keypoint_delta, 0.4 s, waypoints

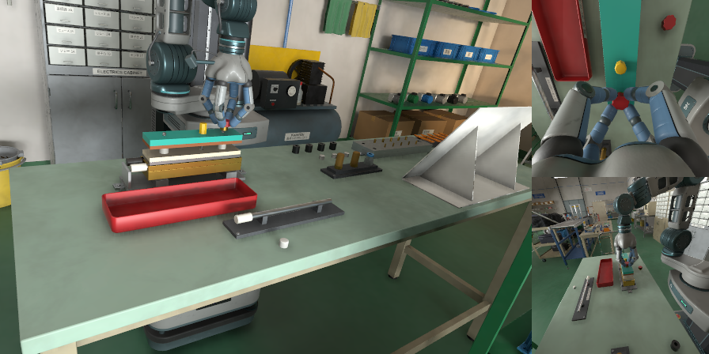R -67 251 901, 0 100 0, 22 0 98, 23, tips 0 -20 156, 21 0 156, 0 22 157, -21 0 156. Base. Camera 404, 6 40 92, 99 -14 0

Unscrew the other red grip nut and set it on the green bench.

R500500500521500516479500484t500512494i481500490m500479489r519500490 B500500500
